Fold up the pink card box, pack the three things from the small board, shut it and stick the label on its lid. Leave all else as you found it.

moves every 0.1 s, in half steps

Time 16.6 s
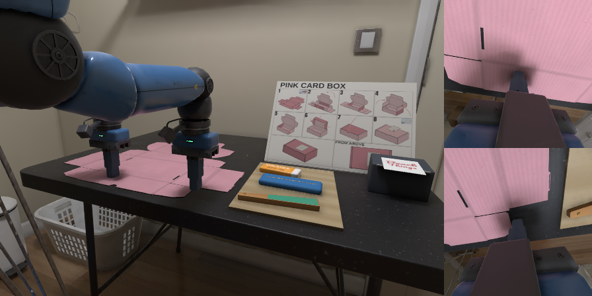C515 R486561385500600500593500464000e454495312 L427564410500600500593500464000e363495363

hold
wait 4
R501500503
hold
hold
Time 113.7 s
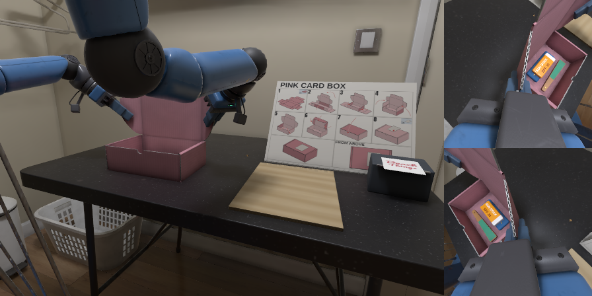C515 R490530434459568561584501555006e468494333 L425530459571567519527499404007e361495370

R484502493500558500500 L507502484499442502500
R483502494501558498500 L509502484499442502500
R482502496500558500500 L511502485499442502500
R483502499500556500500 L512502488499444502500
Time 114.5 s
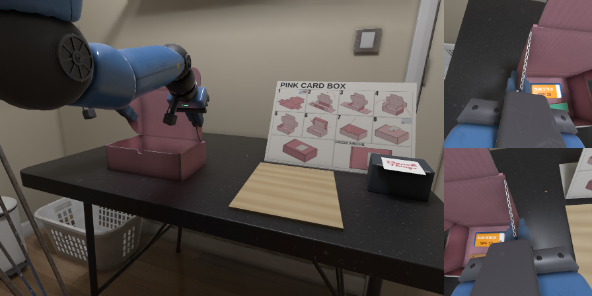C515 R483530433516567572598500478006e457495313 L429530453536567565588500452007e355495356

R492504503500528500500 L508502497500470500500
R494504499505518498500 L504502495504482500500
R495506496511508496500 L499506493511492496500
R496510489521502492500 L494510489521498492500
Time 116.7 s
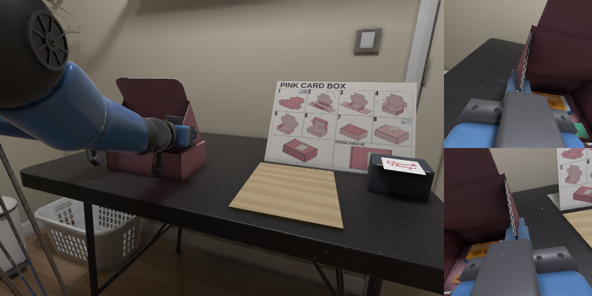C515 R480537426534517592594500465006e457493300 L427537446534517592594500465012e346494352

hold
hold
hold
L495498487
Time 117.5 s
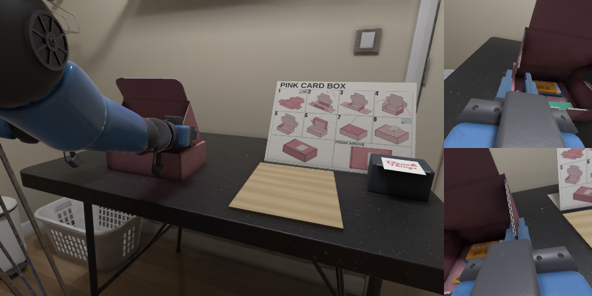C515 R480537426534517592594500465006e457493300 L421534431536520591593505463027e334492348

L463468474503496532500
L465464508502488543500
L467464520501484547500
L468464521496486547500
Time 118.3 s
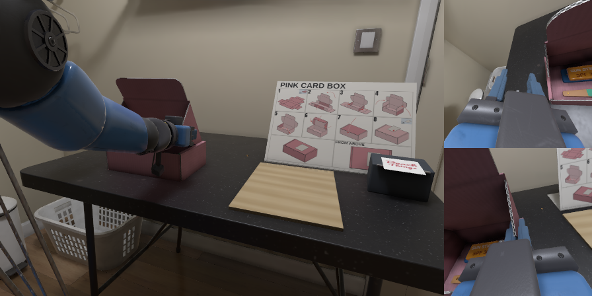C515 R480537426534517592594500465006e457493300 L406518436503544590576558470045e332491347

L497462521476504538500
L511464518473512534500
L520464518474518532500
L525464518474526532500
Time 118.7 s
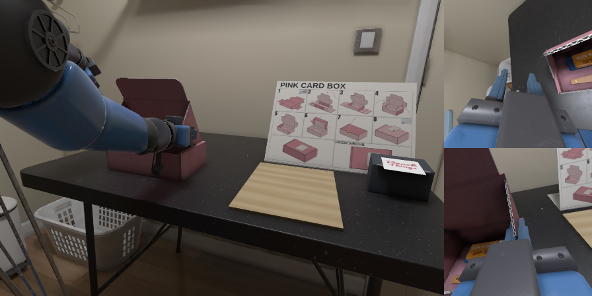C515 R480537426534517592594500465006e457493300 L409510440499560580555567450045e343494350

L527464519473532530500
L526464516474536528500
L524466515477540527500
L525468513480542524500
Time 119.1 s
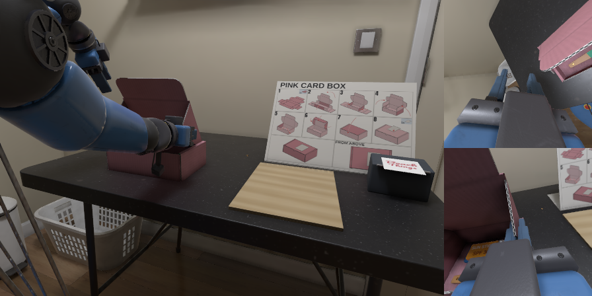C515 R480537426534517592594500465006e457493300 L415502443506574566523564427045e356495357

L525468513483544523500
L525472513486546520500
L526474510489548519500
L533476504490544517500
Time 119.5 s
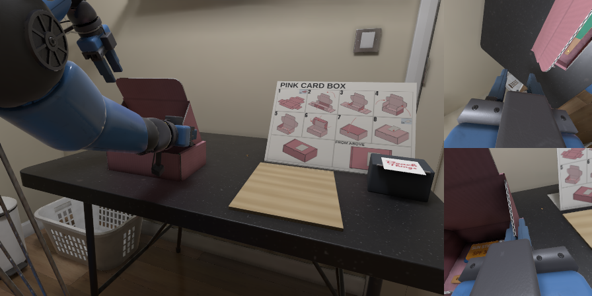C515 R480537426534517592594500465006e457493300 L420497445514581556490558419045e365495366

L547480497492536514500
L566490486494524508500
L585500473498512504500
L597506465
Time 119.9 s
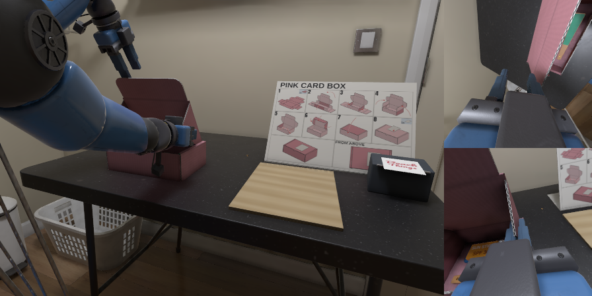C515 R480537426534517592594500465006e457493300 L434495442518585550470553421045e374493373

L601508463
L593506465
L577506471
L552504482
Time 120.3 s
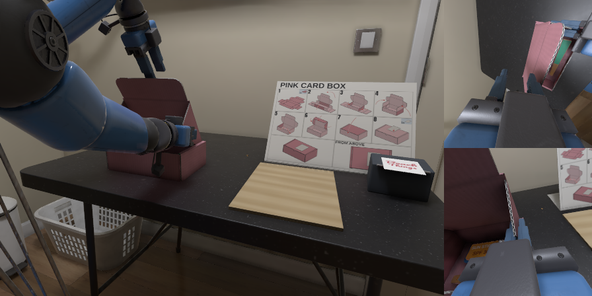C515 R480537426534517592594500466006e457493300 L455496434518585550470553421045e384490374

L523502493
hold
hold
hold
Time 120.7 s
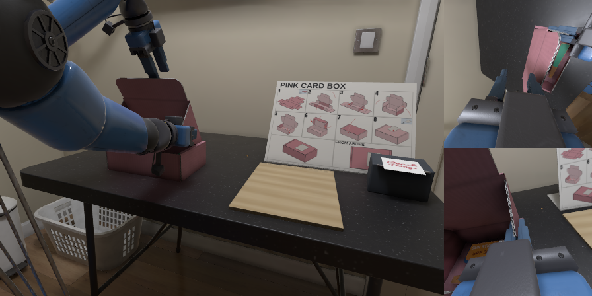C515 R480537426534517592594500465006e457493300 L457496434518585550470553421045e386490374

hold
L497508492
L494518484
L491520481497500501500
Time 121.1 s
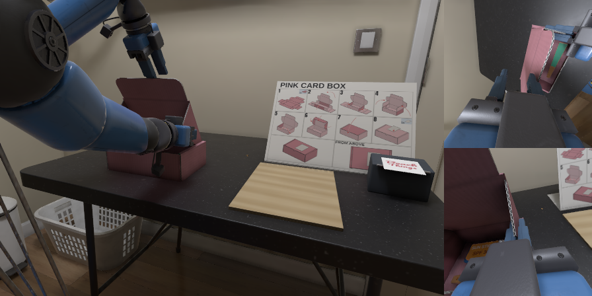C515 R480537426534517592594500465006e457493300 L456499431518585549470553421044e384490372

L491518481496500500500
L493524481493500501500
L493530481491500505500
L494538484489500506500
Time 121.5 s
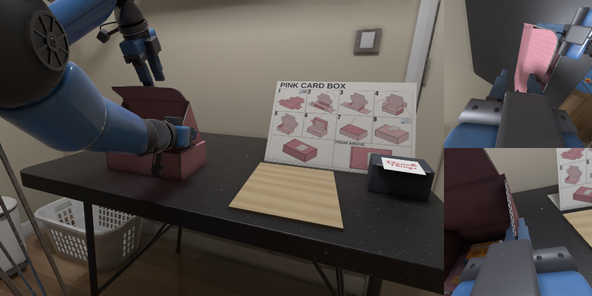C515 R479537426534516593594500465006e457493300 L454503428517588545469548418044e382491371

L494546489487500505500
L496548494484500506500
L498548499483500508500
L501546503481500509500
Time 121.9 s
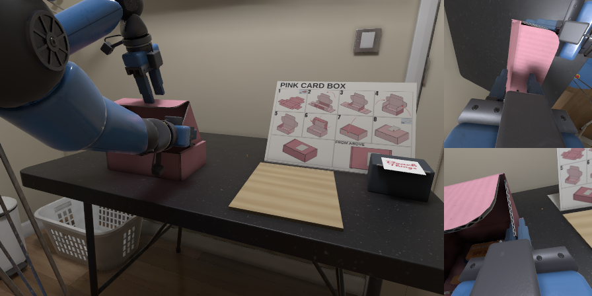C515 R479537426534516593594500465006e457493300 L454513427513593534467537413044e382491372

L502542505479500508500
L502536510480500506500
L504532515481500507496
R502500501498502499500 L504526515484500506500
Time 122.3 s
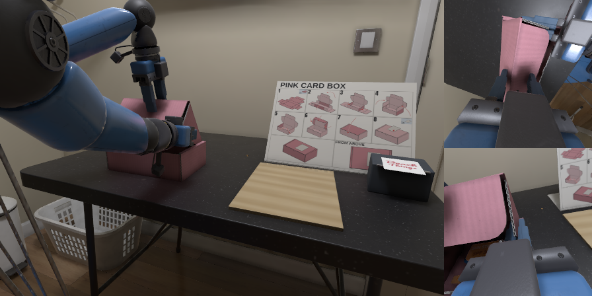C515 R480537427534517592594500465006e457493300 L455519429508598520466522409045e386489377

L504520515487500505493
L503516512489500504500
R502500501498500499520 L501516507489502504500
L500512504494502504497
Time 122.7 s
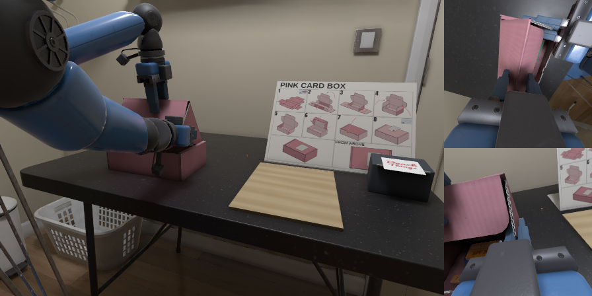C515 R480537427534517592594500465006e457493300 L456521431506599514465515407036e389487381

hold
hold
hold
hold
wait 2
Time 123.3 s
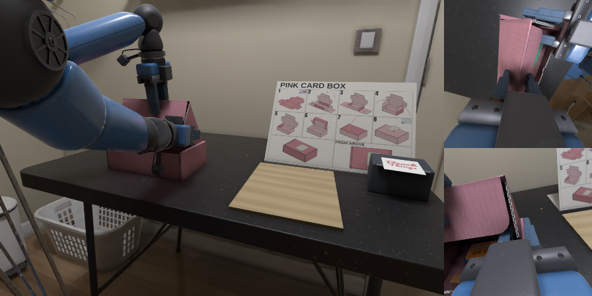C515 R480537427535517592594499465026e457493300 L456521431505599513465514407036e390487381

R490496473
R479492444
R480486418497500503500
R489482409492500503500
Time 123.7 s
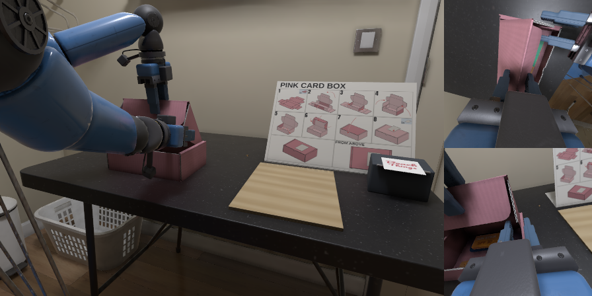C515 R477535415534519592594500465026e459490289 L456521431505599513465514407036e390487381

R508486435487502505500
R523494469484502506500 L499506502500500500500
R527498490487500505500 L498510499505500498500
R523498497489498504500 L496514494511500496500
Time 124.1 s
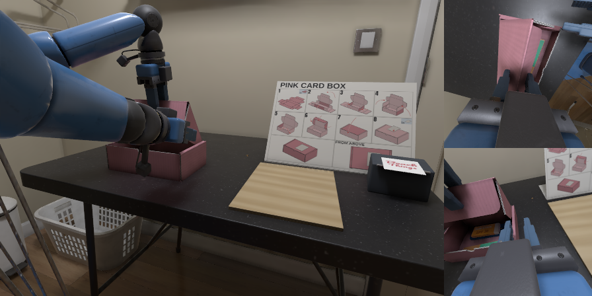C515 R480533406534530589593500464026e456486279 L456522431506599515465516408036e389487380

R521498498492500503500 L493522486519500493500
R517496497493500501500 L491528481528500491500
R517498497492500503500 L490534478534500489500
R519498498494502504506 L490538478537500486500
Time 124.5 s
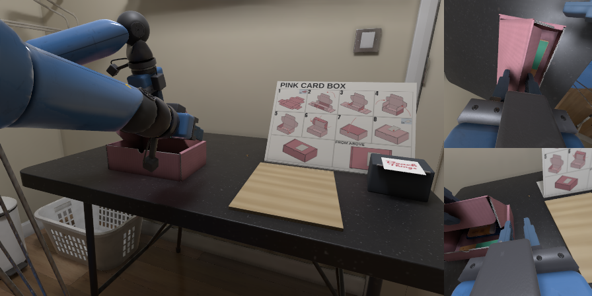C515 R484533405533536587594500465026e450486280 L454527427512593533467536413036e379492371

R522498499494504504500 L491540481537500486500
R535498501494508508500 L492540483537500486500
R569496503499522517500 L493538486536500488500
R602494503502536525500 L496534489531500490500
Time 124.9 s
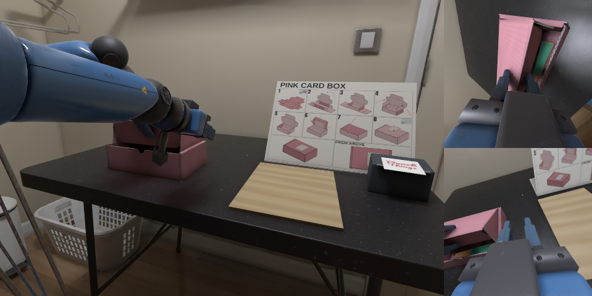C515 R491532405536540584591504459029e445487284 L453534423521581555472559424036e365495362

R622500498504542530500 L496526494521502492500
R629504493507544534500 L497518497513502495510
R632510486509544537500 L496512494494500504500
R630516480511542538500 L496508489473500510524
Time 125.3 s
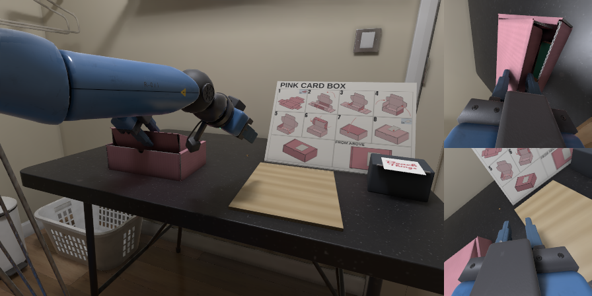C515 R521532404551548571567529432032e442492300 L452539421523573564474568432043e361495360

R628520475511540538500 L497502488466500511500
R626520470511536538500 L496502485466500513513
R623522466513534539500 L495504482467500514500
R619522462515530540500 L497504483471500511500
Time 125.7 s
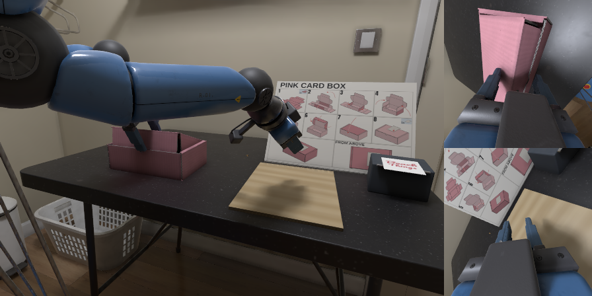C515 R548537398553557562535552422032e452495316 L451539418516588544469547417071e367495363

R617518457517528539500 L496516485476500509500
R615514451518526537500 L496524489484500506500
R612508448520522538500 L497530492492502503500
R608502442523520537500 L498530495
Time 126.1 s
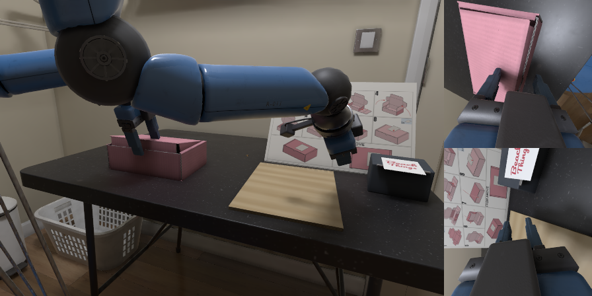C515 R574540387547563562503569428032e471494325 L450544416512594532467535412071e370495365

R603494437525518536500 L499526497
R596488434524516533500 L498520499
R577486443521514527500 L498514499
R553486456518510519500
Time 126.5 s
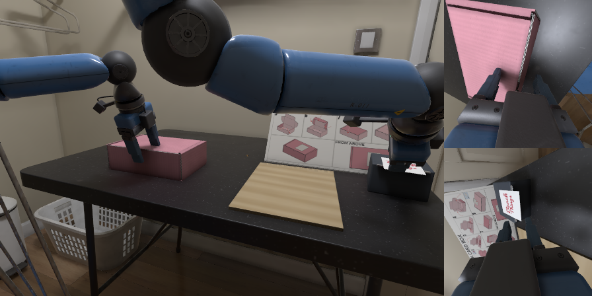C515 R593538375540562568479578442032e493488324 L450548416512594532467535412071e369495364

R527490475508506510500 L500482500497500501500
R508496493501502503500 L498458505497500501460
L489452530495500502460
L479458552489500504460
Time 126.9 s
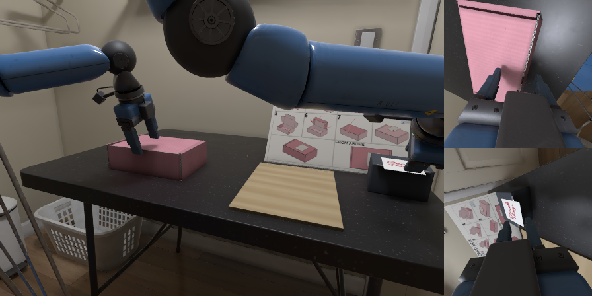C515 R598537370538560570471580447032e497487323 L449542418511595530466532412071e370494365

L476466566487498505500
L474474572486498507500
L472478571486500507460
L473476569487500505469
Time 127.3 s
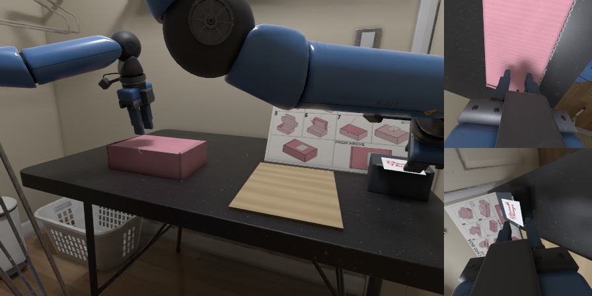C515 R598537371538560570472580447032e497487323 L443535433507598520466521408026e376492374

L475478559489500504500
L480484548491500505500
L489490528
L497496507
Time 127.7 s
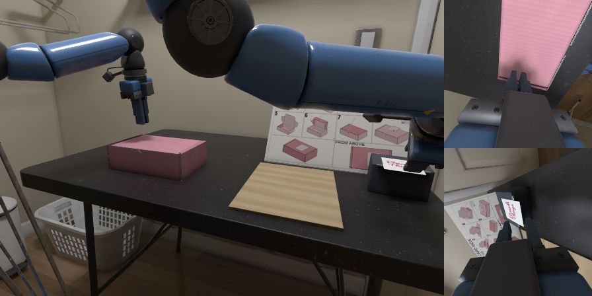C515 R598537371538560570472580447032e497487323 L439532444505599513465514407009e380490381

L499500497500500500500
hold
hold
hold
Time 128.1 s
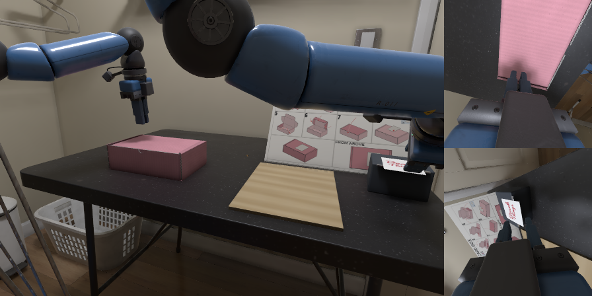C515 R598537371538560570472580447032e497487323 L439532443505599513465514407009e380490381

R503520512508500497500
R508538526515500491500
R512538532515502491500
R516524536511502494500
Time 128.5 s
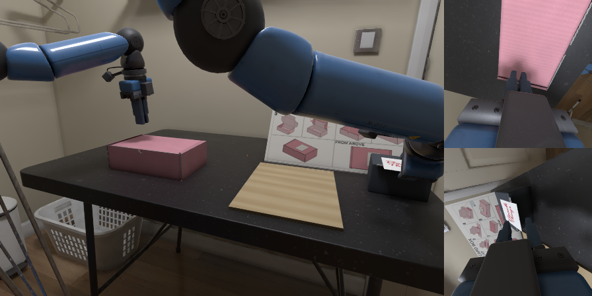C515 R599542374541554574475584453032e501485324 L439532444505599513465514407009e380490381

R517512539
R517502534501500498468
R511496520500500500500
hold
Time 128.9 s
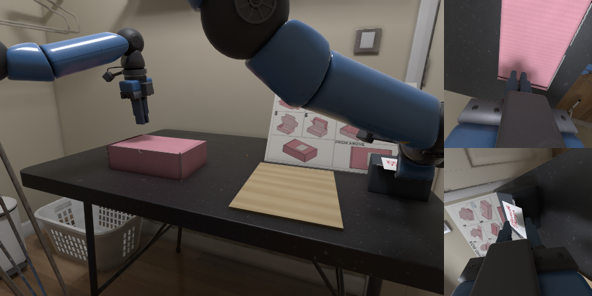C515 R603545382542550576476587456026e507481327 L439532444505599513465514407009e380490381

R502496501 L500498500
hold
hold
R503506503
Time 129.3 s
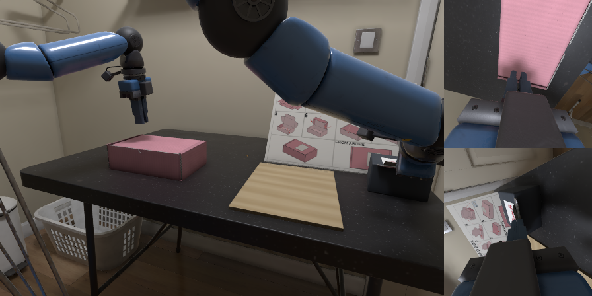C515 R602543382542550576476587457000e506481327 L438532443505599513465514407009e380490381

hold
hold
R499490497
R495472491497500501500
